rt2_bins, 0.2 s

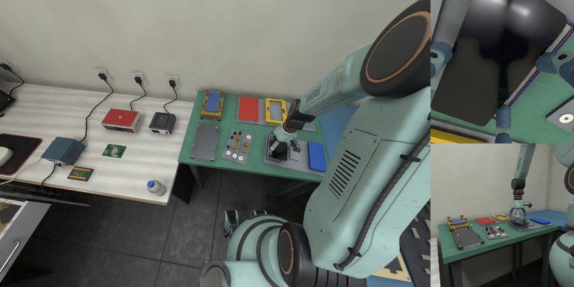R 384 -102 868, 0 -1 -100, 27 96 -1, 82, tips 0 -60 146, 36 23 146, -38 24 146. Base. Camera 39 210 1503, 49 0 -87, -1 -100 0

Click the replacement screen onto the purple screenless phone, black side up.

0 131 140 122 128 128 128 136 128 128 128 128 128 128 128 128 128 128 128 128
